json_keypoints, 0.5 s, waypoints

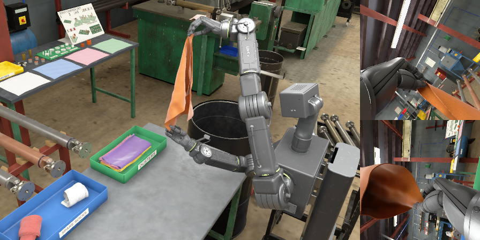R 590 35 1152, 34 62 71, 88 -47 -1, 0, tips 13 30 106, 19 42 106, 3 42 107, -11 39 103, -24 41 92. L 536 14 1572, 69 38 -62, -67 0 -75, 0, tips 13 -36 105, 18 -45 106, 4 -40 106, -11 -38 102, -23 -40 91. Base. Camera -75 1180 2010, 40 -75 -53, -86 -51 6
{"right": {"points": [549.5, -39.2, 1067.4, 581.5, 40.2, 1152.1, 599.1, 30.7, 1151.9], "thumb": [12.6, 30.3, 105.8], "index": [18.8, 42.5, 105.6], "middle": [2.8, 42.3, 107.0], "ring": [-10.8, 38.9, 102.7], "little": [-23.7, 40.9, 92.0]}, "left": {"points": [453.0, -31.0, 1646.4, 529.2, 14.1, 1564.7, 542.5, 14.2, 1579.6], "thumb": [13.3, -35.6, 105.2], "index": [18.1, -45.4, 106.1], "middle": [3.7, -40.1, 105.9], "ring": [-10.9, -38.2, 102.0], "little": [-23.5, -39.7, 91.3]}, "base": [0.0, 0.0, 0.000]}

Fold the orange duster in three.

{"right": {"points": [549.6, -39.5, 1068.1, 581.6, 39.9, 1152.8, 599.2, 30.4, 1152.6], "thumb": [14.7, 51.9, 97.5], "index": [16.6, 30.7, 100.7], "middle": [3.6, 36.3, 102.8], "ring": [-10.7, 38.5, 102.6], "little": [-23.3, 40.3, 91.9]}, "left": {"points": [452.4, -31.2, 1645.9, 529.0, 13.8, 1564.6, 542.3, 13.8, 1579.6], "thumb": [14.7, -55.2, 96.8], "index": [16.8, -33.5, 101.2], "middle": [4.1, -33.4, 102.3]}}
